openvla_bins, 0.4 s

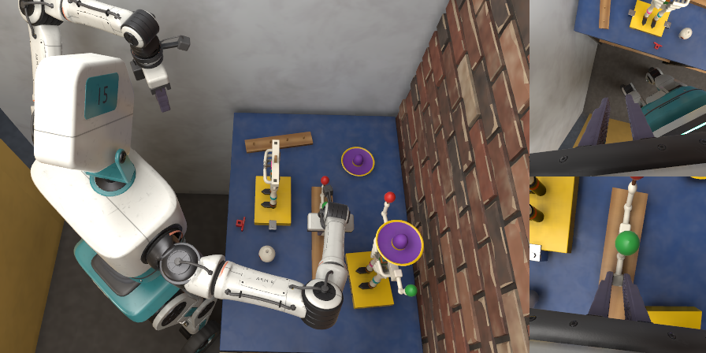R 189 174 1500, 0 28 96, 100 3 -1, 19. L -265 -195 1227, -1 45 89, 39 83 -41, 30. Base. Camera 1474, 1 -44 -90

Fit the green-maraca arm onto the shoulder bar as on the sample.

128 125 122 128 128 128 0 128 128 128 128 128 128 59 128 128 128
